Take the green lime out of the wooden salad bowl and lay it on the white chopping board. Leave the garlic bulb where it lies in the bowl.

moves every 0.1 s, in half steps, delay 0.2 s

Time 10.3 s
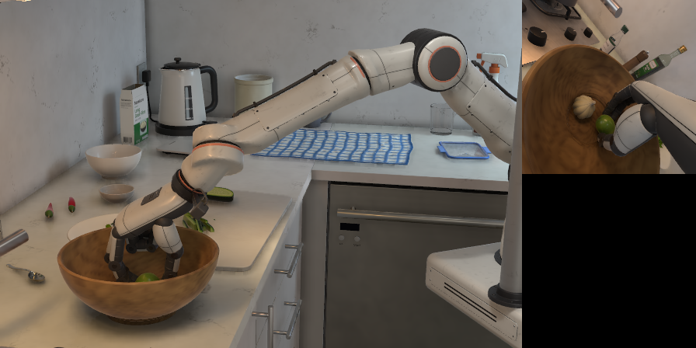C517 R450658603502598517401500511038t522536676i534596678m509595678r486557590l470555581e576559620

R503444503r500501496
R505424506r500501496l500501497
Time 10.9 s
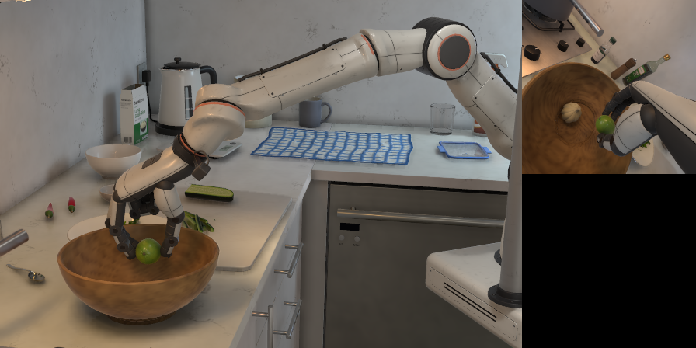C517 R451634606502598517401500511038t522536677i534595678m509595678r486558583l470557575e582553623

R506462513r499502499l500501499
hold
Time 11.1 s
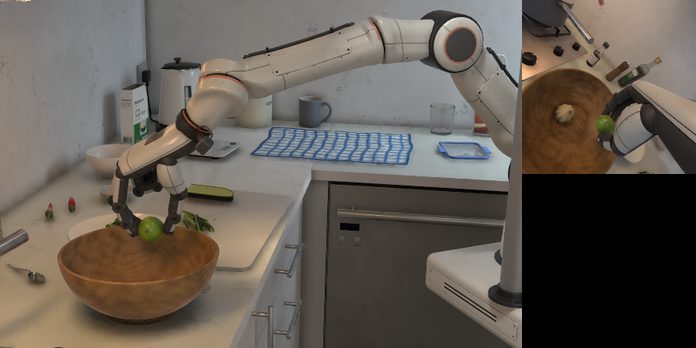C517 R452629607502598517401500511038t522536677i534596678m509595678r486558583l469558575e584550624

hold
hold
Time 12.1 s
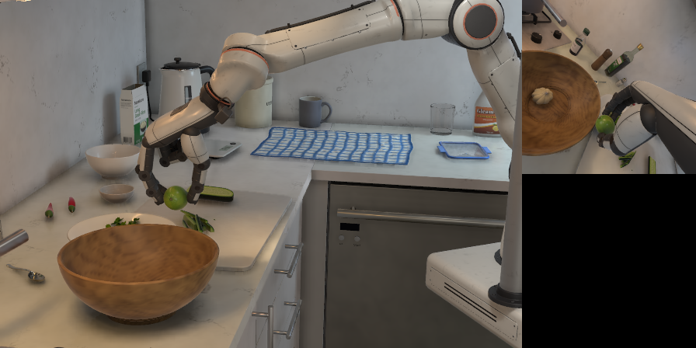C517 R464624631503599517402499520038t522536677i534596678m509595678r485559582l469559574e596541633

R544518586502510499500
R543528585502510499500
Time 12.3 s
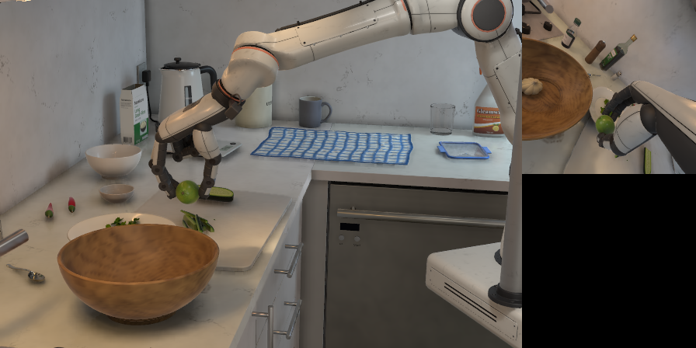C517 R469625641503599516403499523038t522536677i534596678m509595678r485559582l469559574e601538636

R541542581502510499500
R538554573502510499500
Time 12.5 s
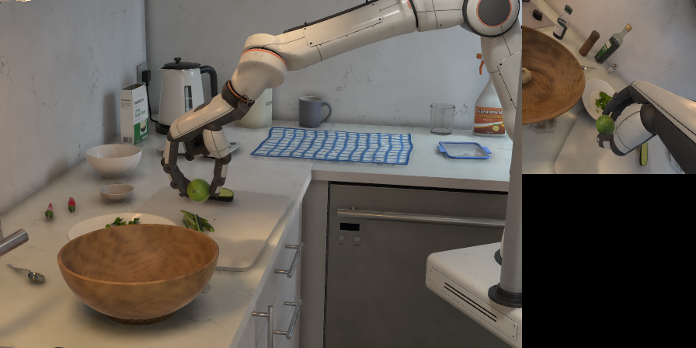C517 R474630652504599516404500528038t522536677i534596678m509595678r485559582l469559574e604537638

R530566561502510499500
R525574550502510499500
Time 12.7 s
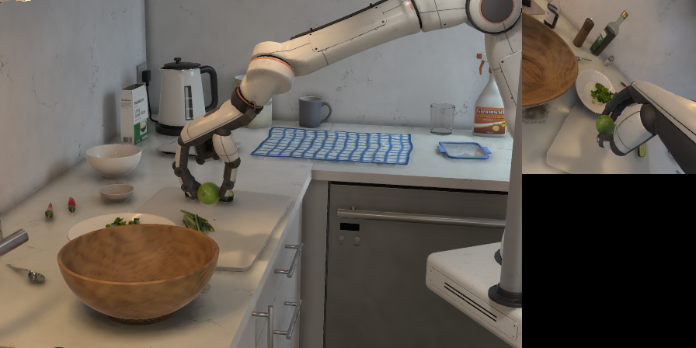C517 R477634658505599516405500531038t522536677i534596678m509595678r485559582l469559574e605536640

R518574532500508500500
R510568518500506500500
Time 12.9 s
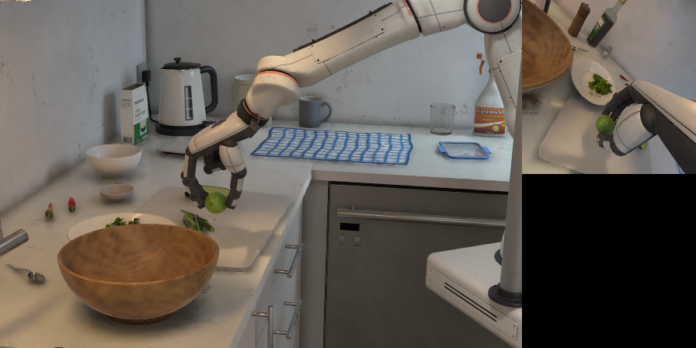C517 R480643664506599516406500534038t522536677i534596678m509595678r485559582l469559574e604537641

R505552506
R504540502
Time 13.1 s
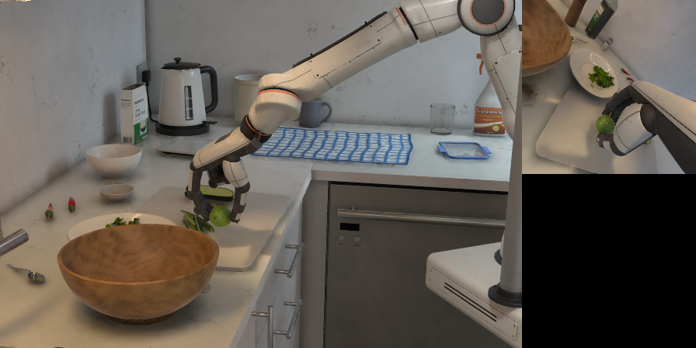C517 R481652666507599515407501537038t522536677i534596678m509595678r485559582l469559574e601538642

R504524502
R503514500
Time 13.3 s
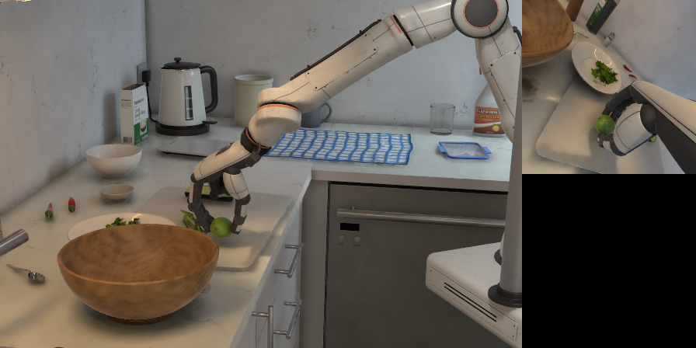C517 R482656666507599515407501537038t522536677i534596678m509595678r485559582l469559574e599539642

R501502502501500502500
hold
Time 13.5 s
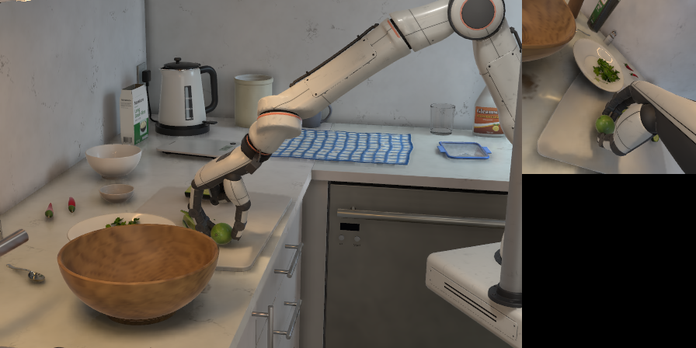C517 R482658667507599516407500537038t522536677i534596678m509595678r485559582l469559574e598539642

hold
hold
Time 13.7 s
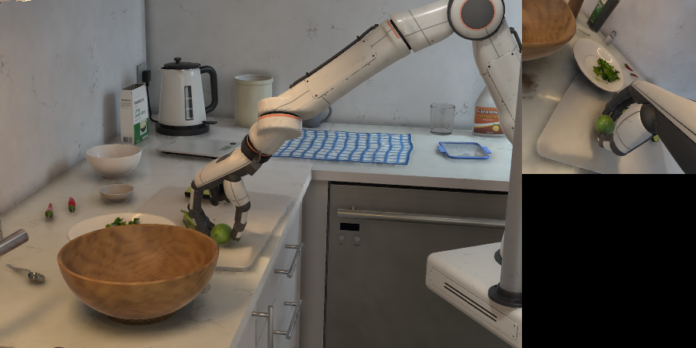C517 R482657667506598516407500537038t522536677i534596678m509595678r485559582l469559574e598539642

Rt500503500i499499500m500499500
Rt501500500i500499500m500499500
R503498500t500499500i500501500m500501500
Rt500498500i500502500m500502500
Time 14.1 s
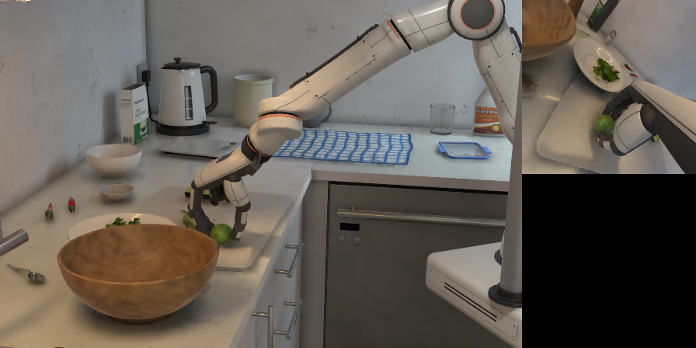C517 R482657667506598516407500537039t522535677i534596678m509595678r485559582l469559574e598539642

Rt500498500i500503500m500503500
R502496499t500497500i500503500m500503500
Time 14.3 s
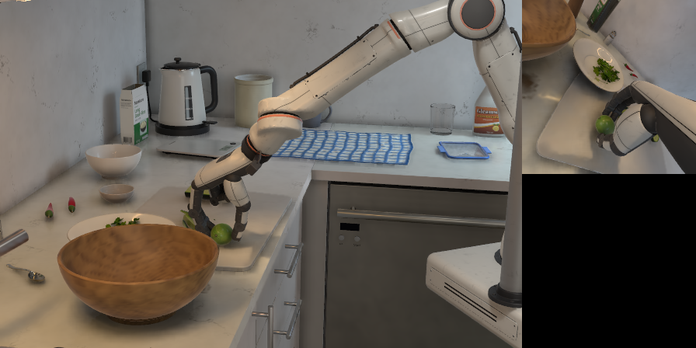C517 R482657667506598516407500537041t522534677i534597678m509596678r485559582l469559574e598539642

R500484497t500492500i500508500m500509500r500499503l501498503
R502470496t499488500i500513500m500514500l501498505
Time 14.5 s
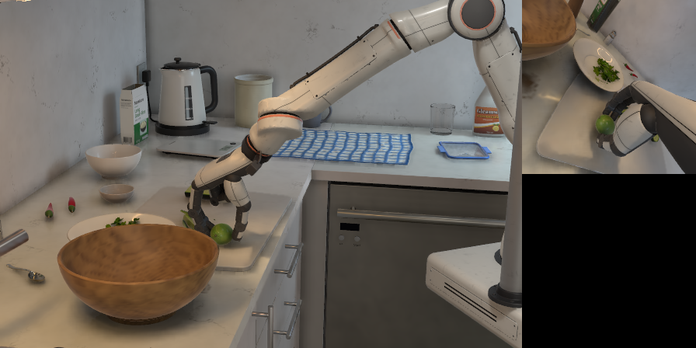C517 R482657667506598516407500537044t522533677i534599678m509598678r485559582l469559574e598539642

R502448493t499488500i500513500m500514500r500498509l500499505
R502428490m500509500l500500504
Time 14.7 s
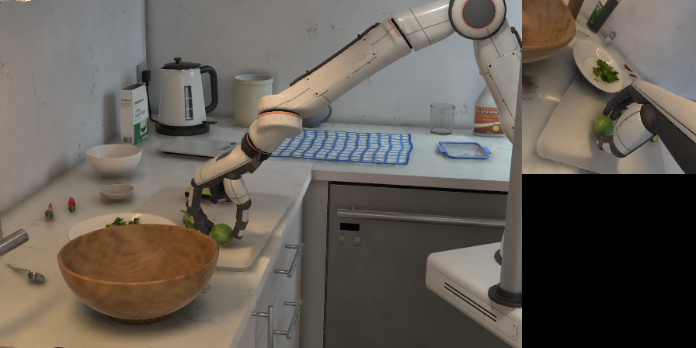C517 R482653666506598516407500537062t522525677i534608678m509608678r486558585l469557578e600539642

R506410489r500499506l500500504
R512404489r500500503
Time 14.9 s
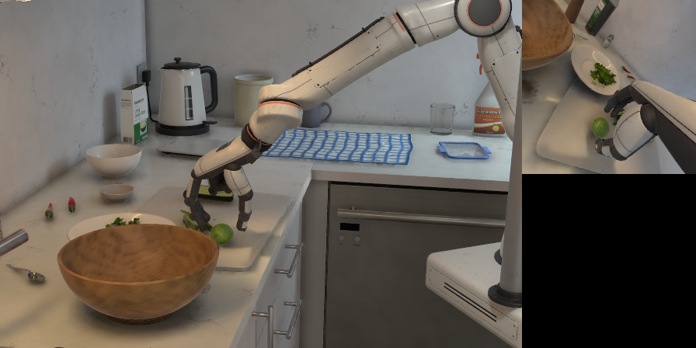C517 R481644665506598516407500537072t521520677i534613678m509613678r486557591l469557580e603537641

R516414491r500500502
R514432495l501499502
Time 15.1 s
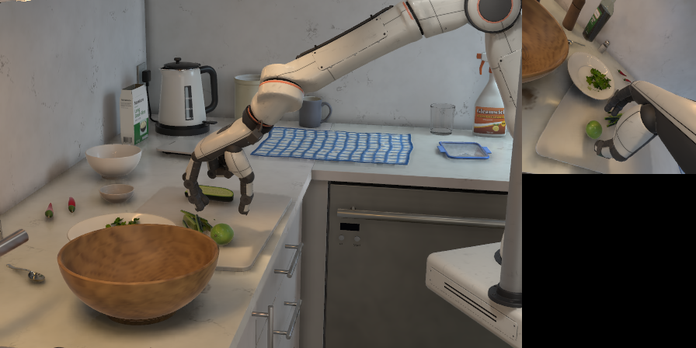C517 R482637664506599516407499537073t521519677i534613678m509614678r486557592l469557582e608535641

R510464499r500500501
hold
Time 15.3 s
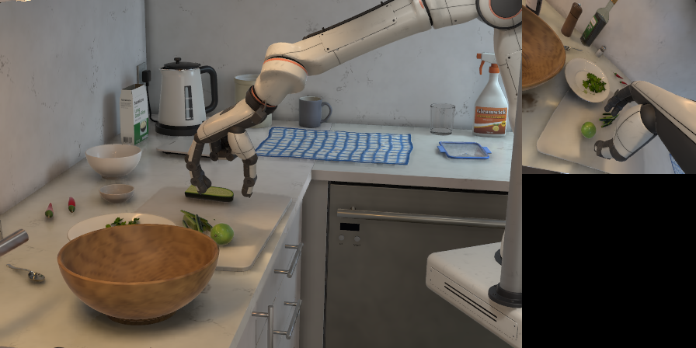C517 R484629663506599516407499537074t521519677i534613678m509614678r486557593l469556583e611534640

hold
hold
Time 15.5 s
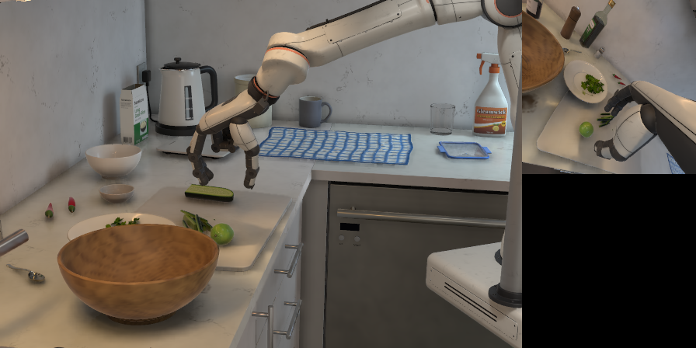C517 R484627663506599516407500537074t521519677i534613678m509614678r486557594l469556584e612533640

R503498500
hold
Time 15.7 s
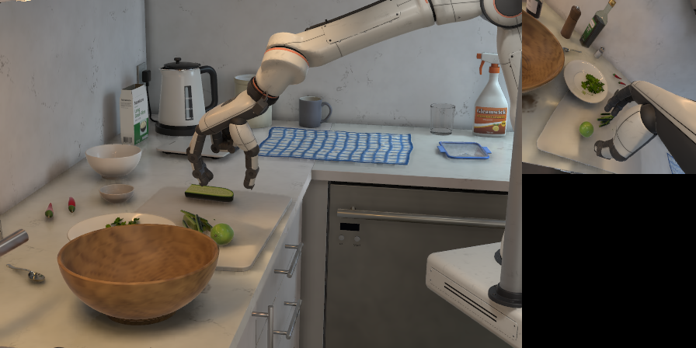C517 R484628663506598516407500537074t521519677i534613678m509614678r486557594l469556584e612534640

R504498499
hold
R503498500
hold
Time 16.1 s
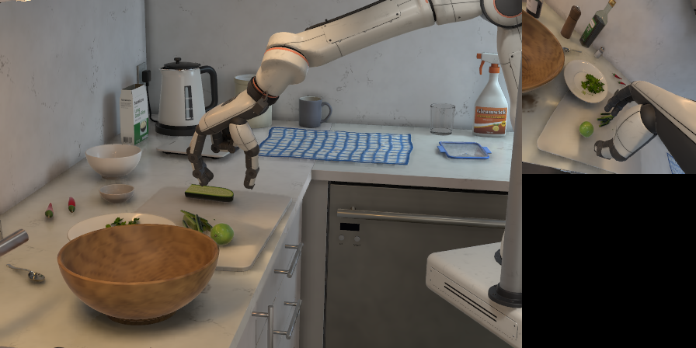C517 R484628663506598516407500537074t521519677i534613678m509614678r486557594l469556584e612533640

hold
hold
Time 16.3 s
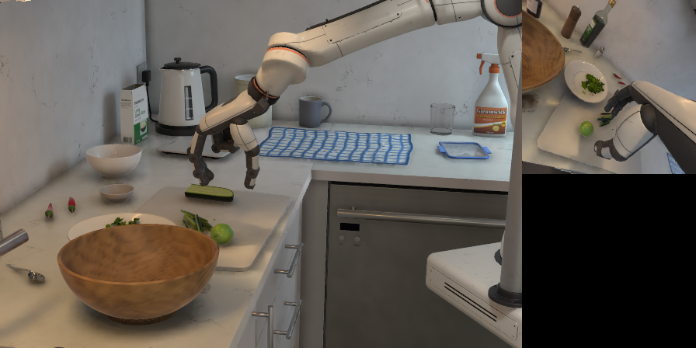C517 R484628663506598516407500537074t521519677i534613678m509614678r486557594l469556584e612533640

hold
hold
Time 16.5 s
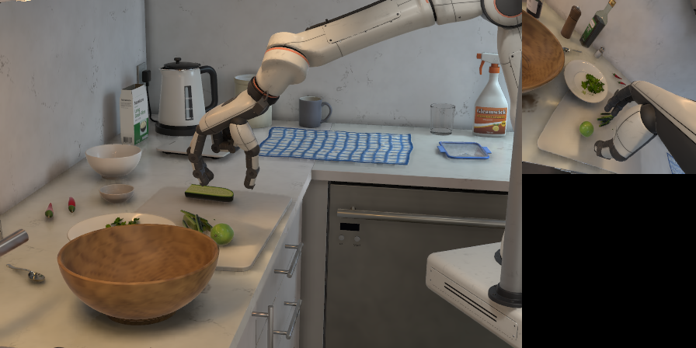C517 R484628663506598516407500537074t521519677i534613678m509614678r486557594l469556584e612533640

hold
hold
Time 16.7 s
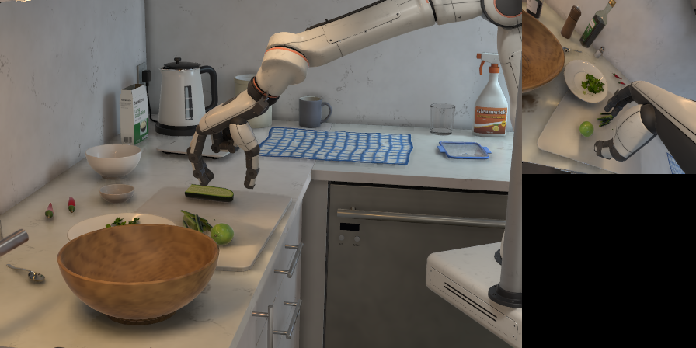C517 R484628663506598516407500537074t521519677i534613678m509614678r486557594l469556584e612533640

hold
hold
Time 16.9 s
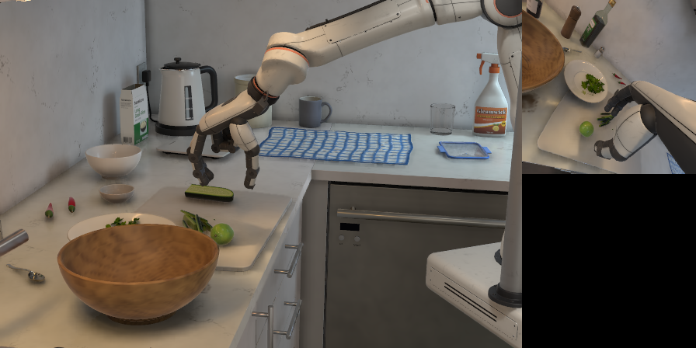C517 R484628663506598516407500537074t521519677i534613678m509614678r486557594l469556584e612533640

done
